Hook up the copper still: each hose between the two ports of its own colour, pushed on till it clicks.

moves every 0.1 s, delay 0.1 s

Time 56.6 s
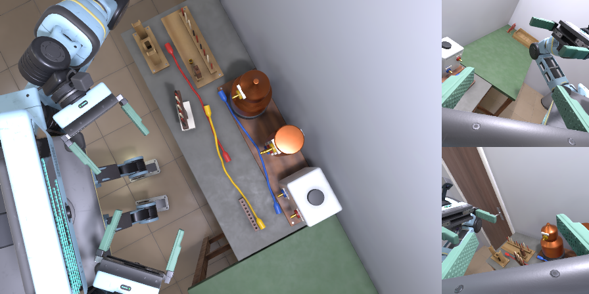C587 R469652223530514594595507469110e498696135 L454662255559530425431471434110e428699351

hold
R504505501499502502500 L501502504501501500500
R510512503497504506500 L502504510502502500500
R516519505495506509500 L503507516504504500500
R521524506493509512500 L504510521505505500500
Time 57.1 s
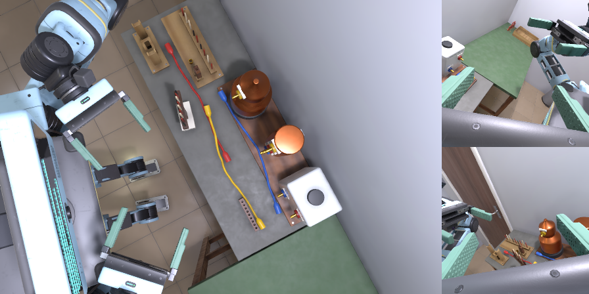C587 R473657224534520592592513464110e498697135 L455664258557532424429474435110e426703352

R523528505493510514500 L504511525506506500500
R523529505494511514460 L505512528506507499500
R523529505494511514460 L505514529507507499500
R522529504494511514460 L505514530507507500460
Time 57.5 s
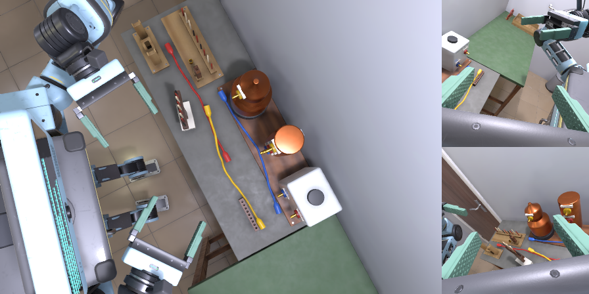C587 R482668226541535584582526449094e499698135 L456669269550538422423479440110e422710354

R522529503495511514460 L505515529507507500460
R521529503496512515460 L505517528507506500460
R521529503496512514500 L505518528507506500460
R521529502496512513500 L505519527507506500463
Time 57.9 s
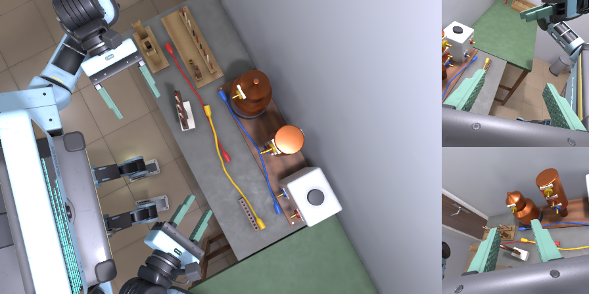C587 R493683228546552572562539432033e499703137 L458677283541547422416486448067e415719356

R521530502497513513500 L505521526507506500500
R520530501497514513500 L505522525506506500500
R520531501497514513500 L504524523506506500500
R520531501497514512500 L504525522506505500500
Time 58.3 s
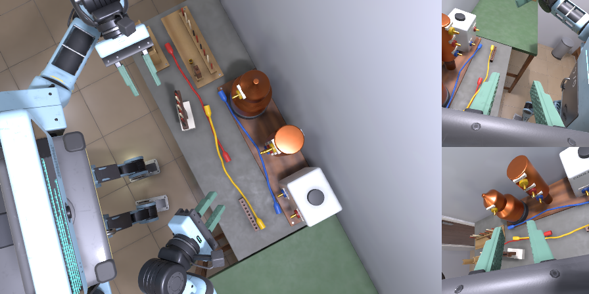C587 R501694228548563561541545421033e500706138 L460685293535553423412490454044e412723356

R520532499497515511500 L504526521505504500500
R519532499497515511500e500507502 L503528519505504500500e482509502
R519533499497515510500e500500498 L503529517505504500500e479507504
R519532498497516509500e500500499 L503529516504504499500e480506503
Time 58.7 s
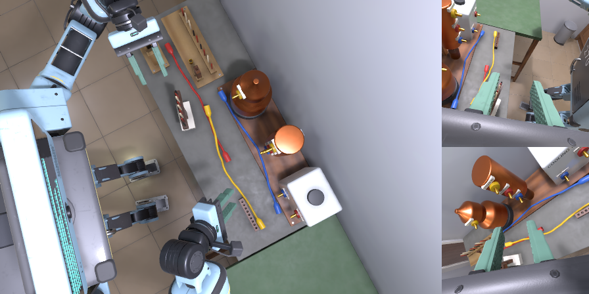C587 R510709228548574547514546413033e500711140 L462697302529559425409494460044e406729356

R520533497497517509500 L503530515504504500500e477503504
R519533497497516508500 L502530513504503500500e478503502
R519534496496516508500 L502532512503503500500e484509499
R518534496496517507500e501503505 L502532511503503500500
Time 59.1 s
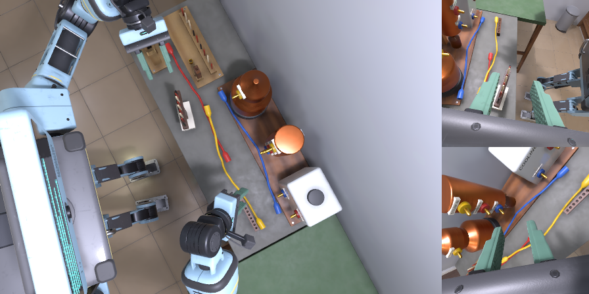C587 R518723227548582531486542410033e500713141 L463711308525563426406496465044e397731357

R518535496496518506500e501500504 L502532511503502500500
R519532495497518505500e500504506 L502531511503502500500
R518534494497518504500 L502532511503503500500e484500501
R518535493496518503500 L502532510503503500500e484498502
